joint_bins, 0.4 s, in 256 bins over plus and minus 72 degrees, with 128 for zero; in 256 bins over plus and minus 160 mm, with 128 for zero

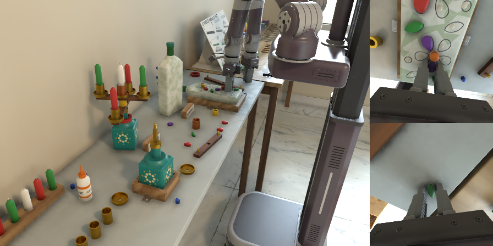R joints 40 49 44 86 5 0 91, 303 -391 15, 1 0 -100, 70 -71 1, 23. L joints -47 49 32 83 1 16 -134, 327 -101 73, 0 -1 -100, 0 -100 1, 17. Torso joints 808. Base. Camera -3 1253 659, 32 -81 -49, -92 -38 2

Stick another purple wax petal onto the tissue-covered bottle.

128 128 127 128 128 128 128 25 128 128 128 128 128 128 127 87 128 128 128 128
